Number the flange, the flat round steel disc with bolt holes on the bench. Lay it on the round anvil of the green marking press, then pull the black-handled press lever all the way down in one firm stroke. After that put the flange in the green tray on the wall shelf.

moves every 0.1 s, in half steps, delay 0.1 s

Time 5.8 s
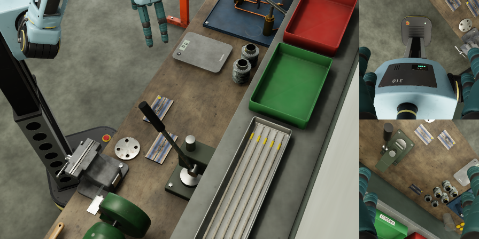C557 R478678437500600500469500595112t519434631i519566631m481566631r481434631e423661476 L428678529500600500531500405112t519566631i519434631m481434631r481566631e378656576

R497498503 L497500503
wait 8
R496500499498502499500
R498506484487506497500
R502512465472514496500
R507520445456520496500
R510524432444526497500
R512526421435528495500
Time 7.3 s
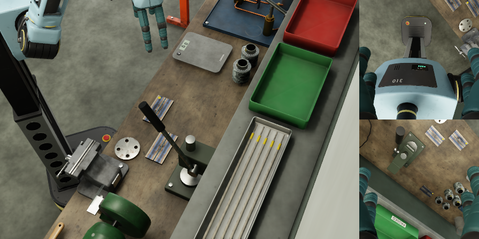C557 R479680430501599484477516596112t519434631i519566631m481566631r481434631e425663481 L428678529500600500531500405112t519566631i519434631m481434631r481566631e378656576

R515528416429528494500
R514526412425528495500e532546564
R514526412423526496500e539554561
R512522413421522498500e544564555
R513520415419518499500e551578551
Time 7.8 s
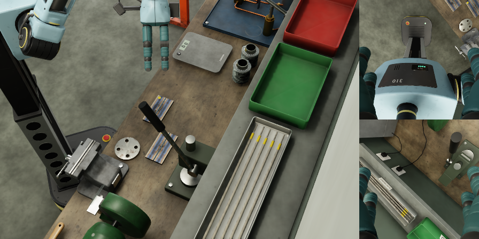C557 R483686411496578438496562578112t519434631i519566631m481566631r481434631e432672494 L428678529500600500531500405112t519566631i519434631m481434631r481566631e378656576

R512514419418514503500e554586545 L496498501
R511510425417508507500
R511500434419498513500
R509494444422490519500
R513492460426484526500
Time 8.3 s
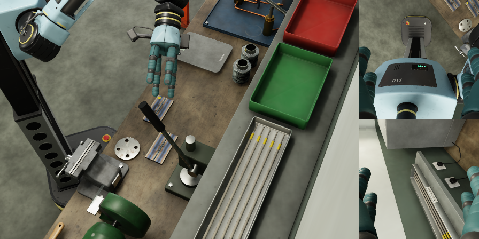C557 R486688393489531406497595531112t519434631i519566631m481566631r481434631e443691501 L428678529500600500531500405112t519566631i519434631m481434631r481566631e378656576

R519494475428480534500
R527496492431476539500
R536500506436472544500
R544506520442470549500
R549510532447470554500
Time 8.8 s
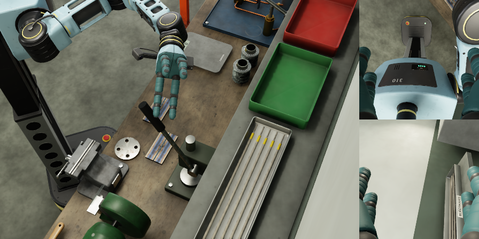C557 R492686389504481402471594481112t519434631i519566631m481566631r481434631e449718505 L428678529500600500531500405112t519566631i519434631m481434631r481566631e378656576

R551520541450470557500
R550528548452470559500
R550540554455470560500
R549550558457470562500
R550564564460472563500
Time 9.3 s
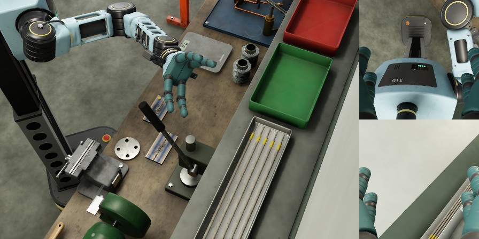C557 R504691398538457418446562443112t519434631i519566631m481566631r481434631e445747503 L428678529500600500531500405112t519566631i519434631m481434631r481566631e378656576

R549574568462472565500
R548584571464472566500e437614451
R544590574467472568500e437600449
R538596575467474568500e434590448
R532602575467474568500e432584438
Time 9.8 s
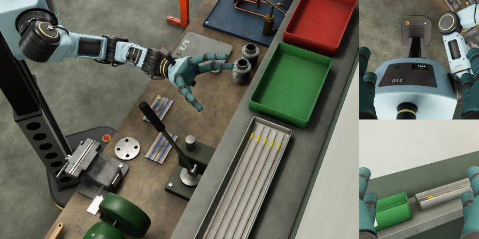C557 R516708413572465440441516421112t519434631i519566631m481566631r481434631e432770494 L428678529500600500531500405112t519566631i519434631m481434631r481566631e378656576

R522608573467474569500e431574434
R513612571467472569500e434562440
R502616567469472569500e438550447
R493620567469472569500e442540454
R483622566469474569500
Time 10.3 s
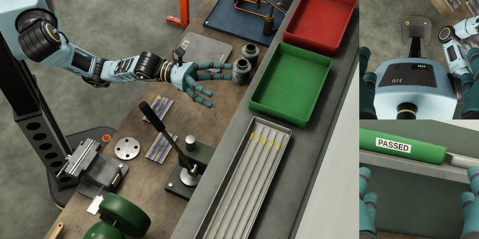C557 R520732429592495460460470413112t519434631i519566631m481566631r481434631e418783483 L428678529500600500531500405112t519566631i519434631m481434631r481566631e378656576

R474626564468474571500
R465630562470474571500
R457630560470474571500
R445626554469472569500
R433620549469472569500
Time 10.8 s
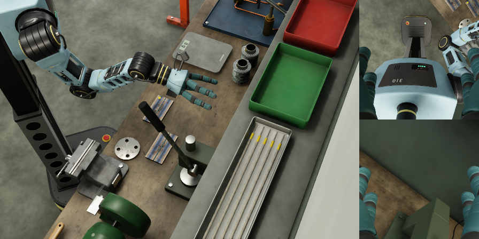C557 R514761442590535473500440420112t519434631i519566631m481566631r481434631e406788478 L428678529500600500531500405112t519566631i519434631m481434631r481566631e378656576

R422612543469472569500
R413606539470472571500e458510471
R404600535470472571500e458508469
R399596532469472569500
R392592530469472569500e455502482
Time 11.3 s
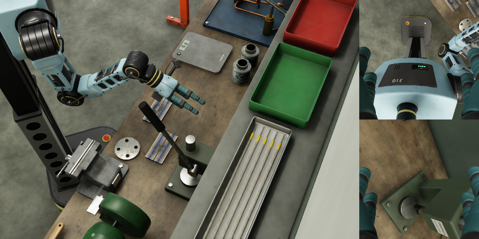C557 R497785451568570477547435440112t519434631i519566631m481566631r481434631e395790472 L428678529500600500531500405112t519566631i519434631m481434631r481566631e378656576

R387588527467472569500e454500488
R381586526467472569500
R376584523469472569500
R374580522469472569500
R373578518469472569500
